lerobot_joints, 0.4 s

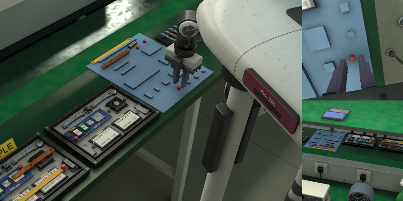R joints 69 100 -104 130 -91 73 -54, 603 -39 30, 1 0 -100, -91 -41 -1, 21. Torso joints 578. Base. Camera -419 656 1040, 64 -38 -67, -44 -89 7
{"j1.pos": 69.1, "j2.pos": 100.0, "j3.pos": -103.6, "j4.pos": 130.3, "j5.pos": -91.5, "j6.pos": 73.1, "j7.pos": -54.2, "grip.pos": 19, "t1.pos": 578.0, "forward.pos": 0.0, "left.pos": 0.0, "turn_left.pos": 0.0}

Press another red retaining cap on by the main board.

{"j1.pos": 68.5, "j2.pos": 99.1, "j3.pos": -105.3, "j4.pos": 130.0, "j5.pos": -93.2, "j6.pos": 72.3, "j7.pos": -53.8, "grip.pos": 19, "t1.pos": 578.1, "forward.pos": -0.2, "left.pos": 0.0, "turn_left.pos": 0.0}
